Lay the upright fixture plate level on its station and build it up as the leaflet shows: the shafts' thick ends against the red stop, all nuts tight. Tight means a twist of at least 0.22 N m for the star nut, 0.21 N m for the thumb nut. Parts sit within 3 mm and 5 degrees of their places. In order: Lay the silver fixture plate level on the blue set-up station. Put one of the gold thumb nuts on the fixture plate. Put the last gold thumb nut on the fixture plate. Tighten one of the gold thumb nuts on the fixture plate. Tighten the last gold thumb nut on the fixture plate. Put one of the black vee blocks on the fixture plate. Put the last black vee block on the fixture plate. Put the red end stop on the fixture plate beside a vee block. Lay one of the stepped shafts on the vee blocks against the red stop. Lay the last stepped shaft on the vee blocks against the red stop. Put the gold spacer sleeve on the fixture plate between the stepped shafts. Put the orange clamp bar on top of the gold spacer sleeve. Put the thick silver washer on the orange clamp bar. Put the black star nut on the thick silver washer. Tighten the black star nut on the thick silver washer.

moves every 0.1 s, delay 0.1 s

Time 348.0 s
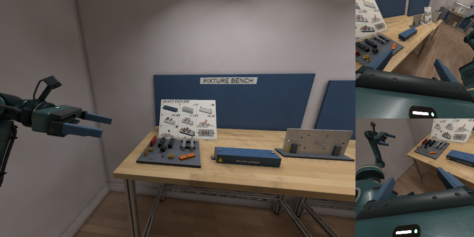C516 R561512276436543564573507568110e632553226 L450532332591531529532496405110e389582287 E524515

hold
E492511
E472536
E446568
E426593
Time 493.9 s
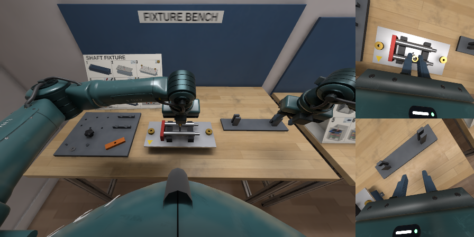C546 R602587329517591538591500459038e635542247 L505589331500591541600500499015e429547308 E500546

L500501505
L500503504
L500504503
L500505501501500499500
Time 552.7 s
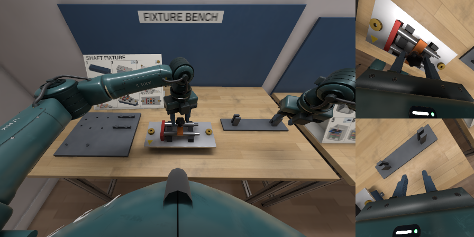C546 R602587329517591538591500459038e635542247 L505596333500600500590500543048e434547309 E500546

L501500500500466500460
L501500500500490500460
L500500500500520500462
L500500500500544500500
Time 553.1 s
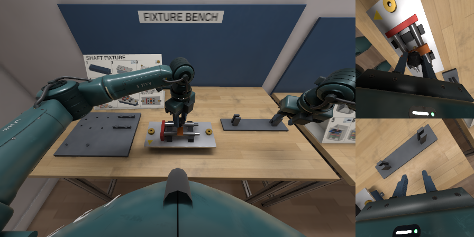C546 R602587329517591538591500459038e635542247 L505596333500600500569500572035e434548309 E500546

L500500500500554500500
L500500500500556500500
L500500500500556500500
L500500500500556500500
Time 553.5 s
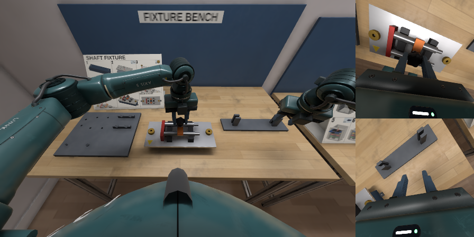C546 R602587329517591538591500459038e635542247 L505596333500600500600500501035e434547309 E500546

L500500500500556500500
L500500500500556500500
L500500500500556500500
L500500500500556500500
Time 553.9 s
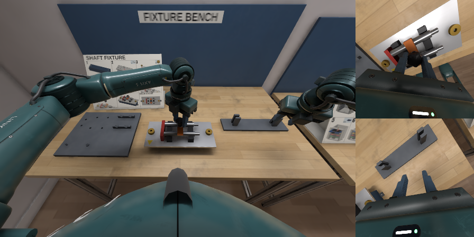C546 R602587329517591538591500459038e635542247 L505596333500600500567500426035e433545309 E500546

L500500500500556500500
L500500500500556500500
L500500500500555500500
L500500500500555500500
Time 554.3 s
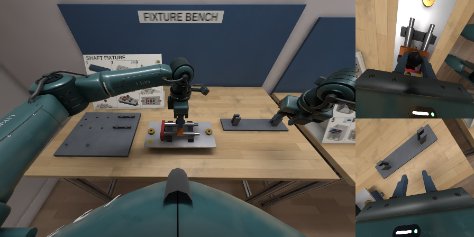C546 R602587329517591538591500459038e635542247 L505596333500600500490500400035e433544309 E500546

L500500501500556500500
L500500501500556500500
L500500501500556500500
L500500501500556500500
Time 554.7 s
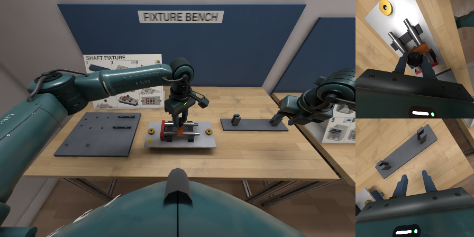C546 R602587329517591538591500459038e635542247 L505596333500600500426500432035e433543309 E500546

L500500501500556500500
L500500501500556500500
L500500501500556500500
L500500501500556500500
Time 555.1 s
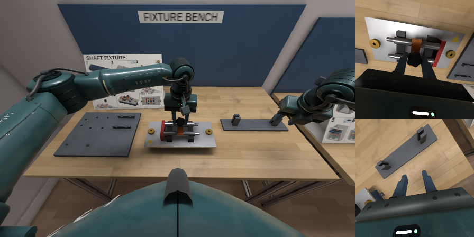C546 R602587329517591538591500459038e635542247 L505596333500600500402500520035e433543309 E500546

L500500501500556500500
L500500501500552500500
L500500501500532500500
L500500501500512500500
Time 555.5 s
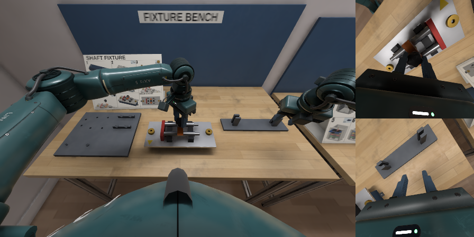C546 R602587329517591538591500459038e635542247 L505597333500600500444500583035e433542309 E500546

hold
hold
L500500501500500500515
L500500501500497500513
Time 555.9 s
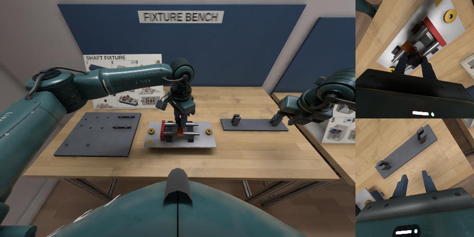C546 R602587329517591538591500459038e635542247 L505597333500600500448500586035e433542309 E500546

L500500500500478500500
L500500499500457500500
L500500500500446500500
L500500500500444500500
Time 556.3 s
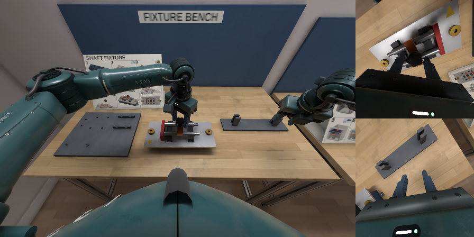C546 R602587329517591538591500459038e635542247 L505596333500600500417500556048e433542309 E500546

L500500500500444500500
L500500500500444500500
L500500500500444500500
L500500500500445500500
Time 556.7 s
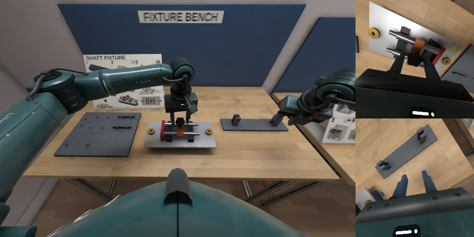C546 R602587329517591538591500459038e635542247 L505596333500600500403500476048e433543309 E500546

L500500500500445500500
L500500500500444500500
L500500500500444500500
L500500500501444500500
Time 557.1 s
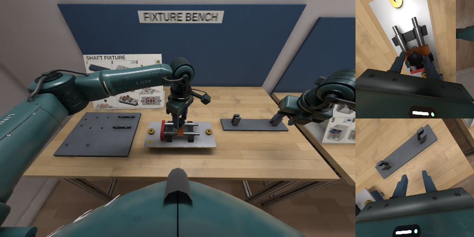C546 R602587329517591538591500459038e635542247 L505596333500600500453500412048e434543309 E500546

L500500500501444500500
L500500500500445499500
L500500500500445499500
L500500500500444500500
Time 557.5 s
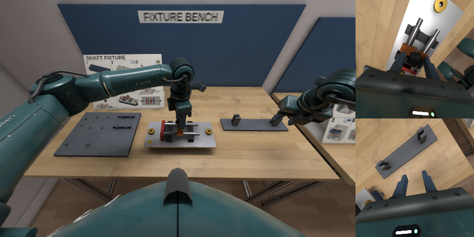C546 R602587329517591538591500459038e635542247 L505596333500600500534500406048e433544309 E500546

L500500500500444500500
L500500500500444500500
L500500499500444500500
L500501499500444500500
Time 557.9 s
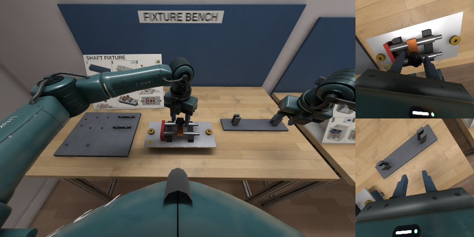C546 R602587329517591538591500459038e635542247 L505596333500600501593500462048e433545309 E500546

L500501500500444500500
L500500501500445500500
L500499500500445500500
L500500500500448500460
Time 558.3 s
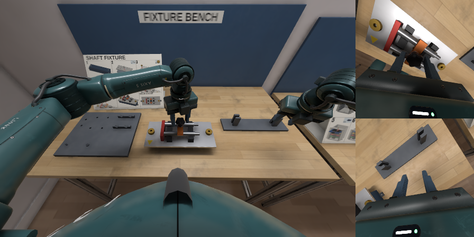C546 R602587329517591538591500459038e635542247 L505597333500600501590500543048e434547309 E500546

L500500500500466500460
L500500500500490500460
L500500500500520500461
L501500500500544500500
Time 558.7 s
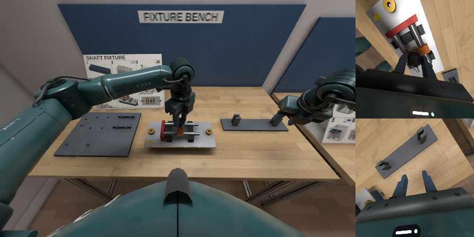C546 R602587329517591538591500459038e635542247 L505596333500600501567500575036e434547309 E500546

L500500500500554500500
L500500500500556500500
L500500500500556500500
L500500500500556500500
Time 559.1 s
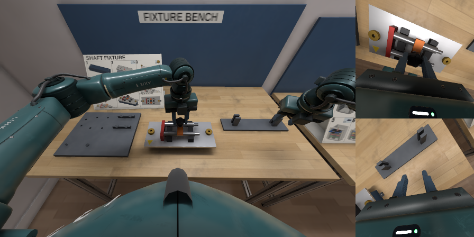C546 R602587329517591538591500459038e635542247 L505597333500600501600500500035e433546309 E500546

L500500500500556500500
L500500500500555500500
L499500500500555500500
L499500500500556501500
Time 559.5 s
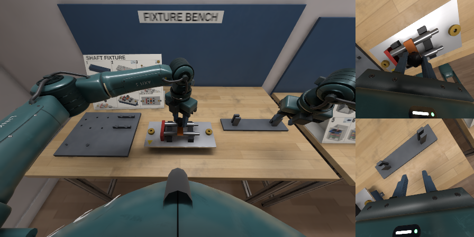C546 R602587329517591538591500459038e635542247 L505597333500600500568500426035e433545309 E500546

L499500500500556501500
L499500500500556500500
L499500500500556500500
L499500500500556500500
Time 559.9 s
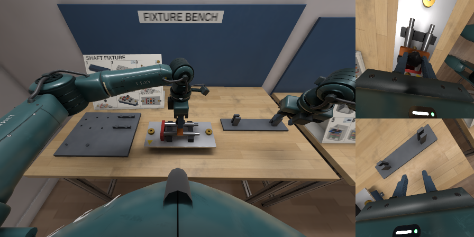C546 R602587329517591538591500459038e635542247 L505597333500600500501500400035e433544309 E500546

L499500501501555500500
L499500501501555500500
L499500501501556500500
L499500501501556500500
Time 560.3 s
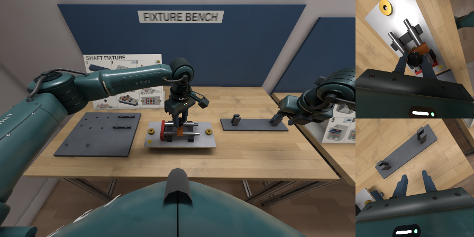C546 R602587329517591538591500459038e635542247 L505597333500600500420500440035e433543309 E500546

L500500501501556500500
L500500501501556500500
L500500501501556500500
L500500501500555500500
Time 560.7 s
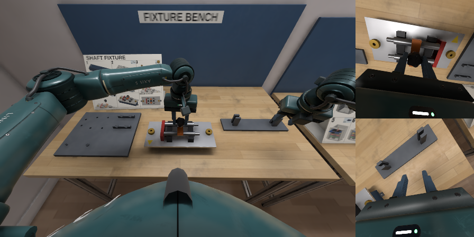C546 R602587329517591538591500459038e635542247 L505597333500600500402500520035e433542309 E500546

L500500501500555500500
L500500501500552500500
L501500501500533500500
L501500501500512500500
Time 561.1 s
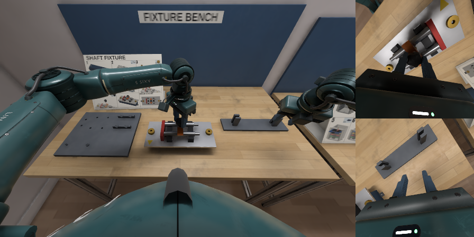C546 R602587329517591538591500459038e635542247 L505597333500600500443500582035e433542309 E500546

hold
hold
L500500500500500500500
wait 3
L501500501500501500515
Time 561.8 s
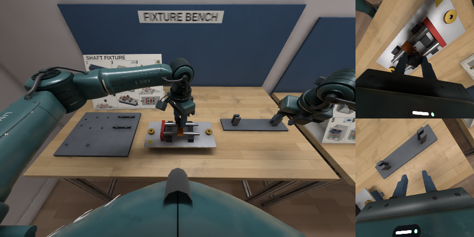C546 R602587329517591538591500459038e635542247 L505597333500600500448500585035e433542309 E500546

L501500501500498500513
L501500501500478500500
L500500500500456500500
L500500500500446500500
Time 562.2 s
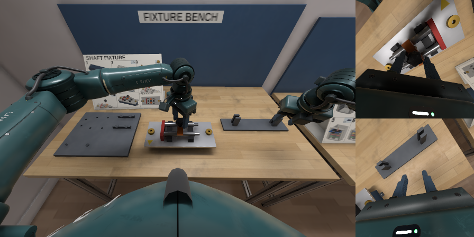C546 R602587329517591538591500459038e635542247 L505597333500600500430500572048e433542309 E500546

L500500500500444500500
L500501500500444500500
L499501500500445500500
L499500500500445500500
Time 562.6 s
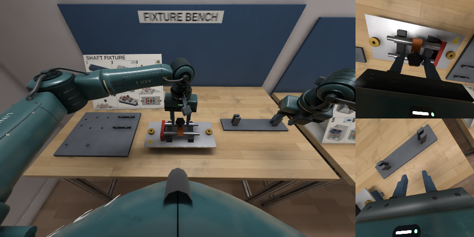C546 R602587329517591538591500459038e635542247 L505597333500600500400500496048e434542309 E500546

L500500499500444500500
L500500499500444500500
L500500500500444500500
L500500500500444500500
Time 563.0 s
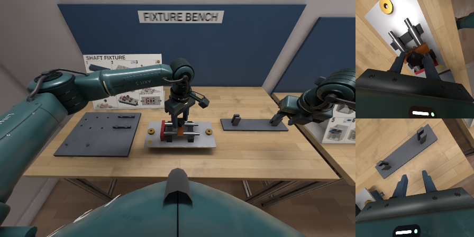C546 R602587329517591538591500459038e635542247 L505597333500600500436500423048e433543309 E500546

L500500500500444500500
L500500500501444500500
L500500500501445500500
L500500500500445500500
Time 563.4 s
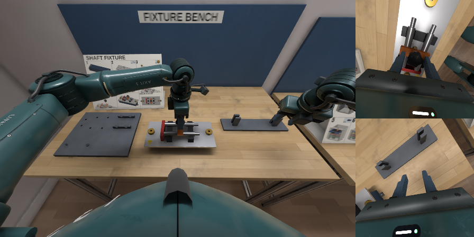C546 R602587329517591538591500459038e635542247 L505597333500600501514501401048e433544309 E500546

L500500500500444499500
L500500500500444500500
L500500500500448500460
L500500500500466500460
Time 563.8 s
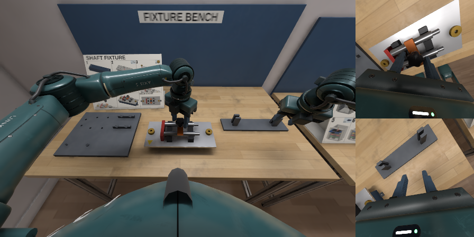C546 R602587329517591538591500459038e635542247 L505597333500600500577500436048e433545309 E500546

L500500500500490500460
L500500500500517500460
L500500500500538500500
L500500500500547500500
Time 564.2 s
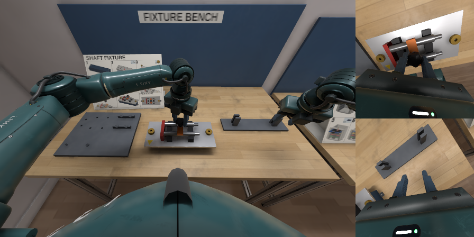C546 R602587329517591538591500459038e635542247 L505597333500600500583500444035e433545309 E500546

L499500500500548500500
L499500500500549500500
L499500500500549500500
L499500500500548500500
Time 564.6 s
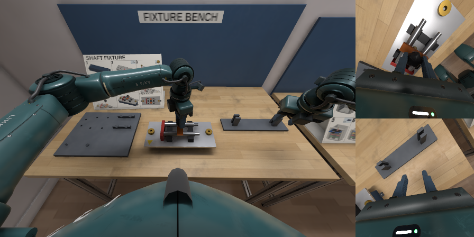C546 R602587329517591538591500459038e635542247 L505597333500600500534500406035e433544309 E500546

L499500501500547500500
L499500501500541500500
L499500501500534500500
L499500501501530500500
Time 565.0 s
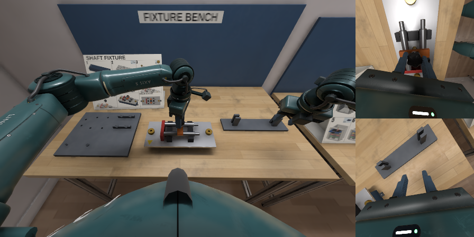C546 R602587329517591538591500459038e635542247 L505597333500600500462500407035e433544309 E500546

L499500501501530500500
L499500501500530500500
L499500501500530500500
L499500501501530500500
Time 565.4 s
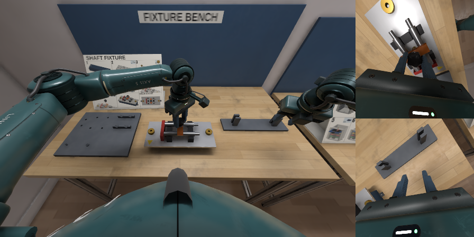C546 R602587329517591538591500459038e635542247 L505597333500600500427500432035e433543309 E500546

L499500501501530500500
L499500501501530500500
L499500501500528500500
L500500501500518500500
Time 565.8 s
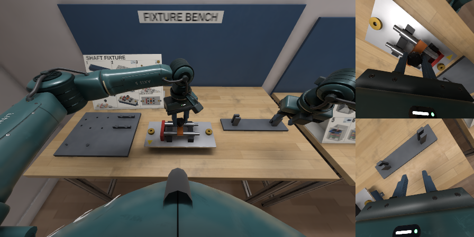C546 R602587329517591538591500459038e635542247 L505597333500600500405500469035e433543309 E500546

L500500501501508500500
hold
hold
L499500501500502500515
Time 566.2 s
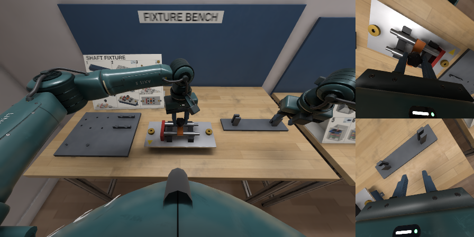C546 R602587329517591538591500459038e635542247 L505597333500600500402500479035e433543309 E500546

L500500501500502500509
hold
L500500500501500500500
hold
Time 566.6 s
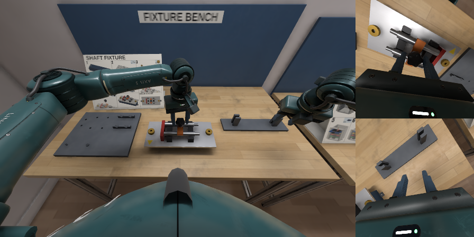C546 R602587329517591538591500459038e635542247 L505597333500600500402500480044e433543309 E500546

hold
hold
L500486500
L497473499501498500500
L487465499503485499500
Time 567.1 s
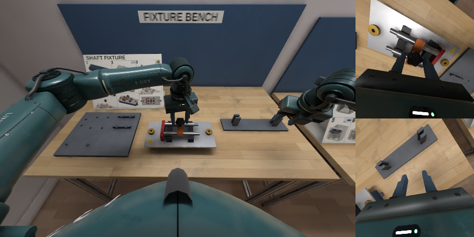C546 R602587329517591538591500459038e635542247 L505597333500600501402500480044e433542309 E500546

L474466499506470498500
L460478500509463496500
L452492499511463495500
L449499499511463493500
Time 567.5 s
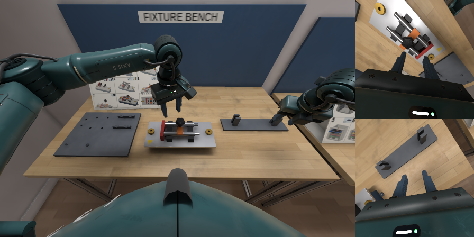C546 R602587329517591538591500459038e635542247 L494582333501599510416507446044e421535306 E500546

L449499499511463491500
L451500499511464490500
L454500499510464489500
L460500499508464487500
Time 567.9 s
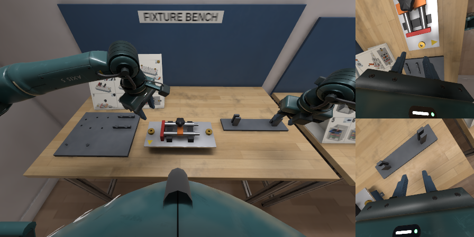C546 R602587329517591538591500459038e635542247 L472581333504596529458528413044e398537295 E500546

L467500499506465486500
L476499500504466485500
L483499500502466485500
L491500500500466485500
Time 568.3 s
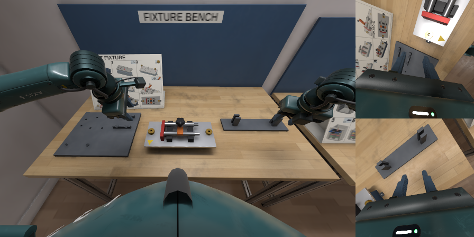C546 R602587329517591538591500459038e636542247 L458581333505591540514539409044e385540282 E500546

L497501500499466485500
L500500500499466485500
L501500500498466485500
L501500500498466484500
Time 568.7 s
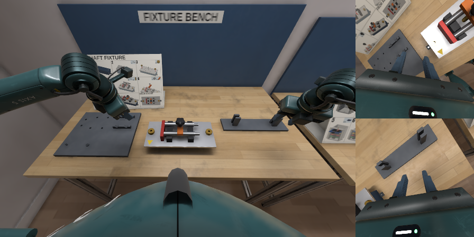C546 R602587329517591538591500459038e635542247 L455581333505590542565529430044e384542280 E500546

L500500500498466484500
L500500500498466484500
L500500500499468486500e499501500
L500500500499480491500
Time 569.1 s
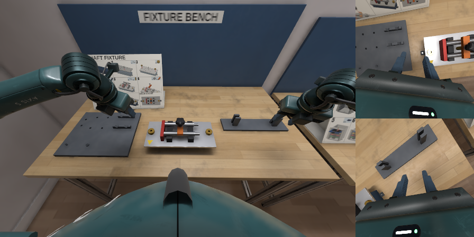C546 R602587329517591538591500459038e635542247 L455581333505591542596508472044e384545281 E500546

L500500500
hold
hold
hold
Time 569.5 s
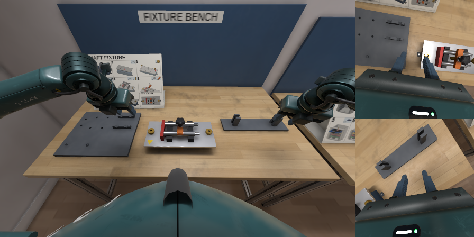C546 R602586329517591538591500459038e635542247 L455581333505591542599500489044e384544281 E500546

hold
hold
hold
hold
